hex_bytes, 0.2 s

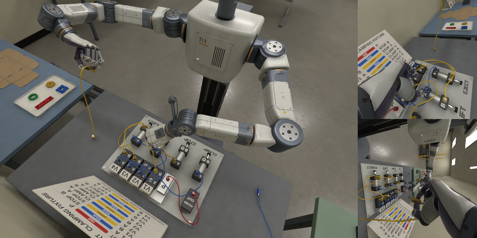R -323 499 565, 10 72 -68, 99 -6 8, 2, tips 18 34 107, 18 57 108, 7 45 62, -10 44 56, -22 42 51. L -80 704 391, -11 94 32, 94 0 34, 21, tips 15 -22 124, 15 -72 125, 6 -44 74, -10 -41 66, -22 -39 59. Base. Camera 897, 3 82 57, 100 -3 0

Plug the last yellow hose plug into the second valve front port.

7138947B27E372F789FFF8008008008008008008008008008008008008008008007F07DC7AC833800775C97800800800800800800800800800800800800800800800800800800
